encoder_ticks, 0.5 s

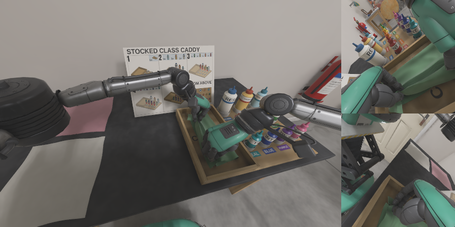R joints 101 89 -94 135 116 -63 -56, 330 -193 42, 0 -1 -100, -9 100 -1, 0, tips 16 41 123, 21 55 125, 4 55 124, -13 51 122, -28 53 109. L joints 101 4 -92 74 101 -53 -19, 499 -187 44, 0 2 -100, -8 100 2, 0, tips 14 -41 125, 22 -52 126, 4 -52 126, -13 -47 122, -28 -49 110. Torso joints 174. Base. Head -9 31. Camera 183 -14 400, 71 -13 -69, -15 -99 3
3200,3055,977,3587,3365,1327,1408,0,16,41,123,21,55,125,4,55,124,-13,51,122,-28,53,109,3200,2091,997,2886,3194,1443,1828,0,14,-41,125,22,-52,126,4,-52,126,-13,-47,122,-28,-49,110,174,0,0,2048,1949,2406

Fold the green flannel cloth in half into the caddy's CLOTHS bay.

3214,3064,999,3585,3390,1300,1409,0,16,52,118,21,48,122,5,53,123,-13,51,122,-27,53,109,3213,2085,1011,2880,3200,1425,1832,0,17,-61,118,20,-39,121,5,-45,123,-13,-47,122,-28,-49,109,174,0,0,2048,1949,2406
